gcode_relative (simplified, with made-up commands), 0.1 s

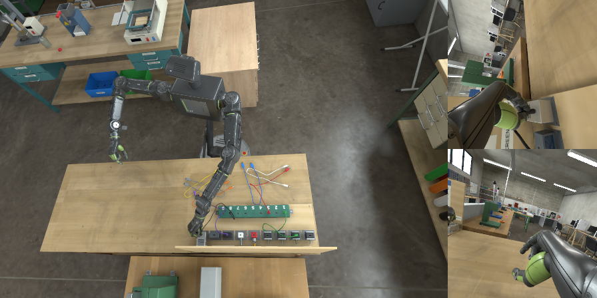R 494 -382 224, 42 46 -79, 88 0 47, 21, tips 15 22 125, 15 72 125, 6 44 74, -10 40 66, -21 39 59. L 761 198 94, 37 33 -87, -72 70 -4, 0, tips 12 -39 124, 23 -51 125, 6 -54 125, -10 -43 56, -22 -42 51. Base. Camera 818 578 1492, -38 -26 -89, -29 95 -15

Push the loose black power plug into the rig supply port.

T1 G91 G1 X0.0 Y0.0 Z0.0 A0.0 B0.0 C0.0 S20.8
T2 G91 G1 X-0.2 Y0.3 Z-3.3 A0.0 B0.0 C0.0 S0.1
